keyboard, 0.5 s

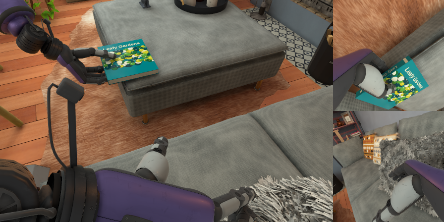R 76 422 204, 42 62 66, 81 7 -58, 168, tips 26 -19 216, 37 182 218, 7 183 219, -22 184 213, -49 181 180. L -257 658 879, 93 14 35, 13 -99 5, 24, tips 26 -57 218, 37 -106 220, 7 -108 219, -22 -108 213, -48 -109 192. Camera 1057, 1 76 65, 100 -2 0

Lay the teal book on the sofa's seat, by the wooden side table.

L> x18 thumb 3 -32 -10 index -1 12 -5 middle 0 10 -3 ring 0 5 -1 little 0 4 -1
